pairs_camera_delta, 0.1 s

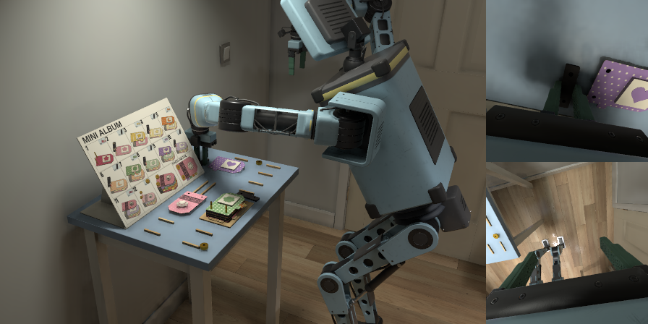R 221 -382 2002, 0 90 44, 45 -39 80, 110. L -157 -4 1849, -1 90 44, 89 21 -41, 21. Base. Camera 813, 0 -90 -44

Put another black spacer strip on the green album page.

L: position x=+0 y=-16 z=-8 grip=-10 | base forward=+0 left=+0 turn_left=+0.0
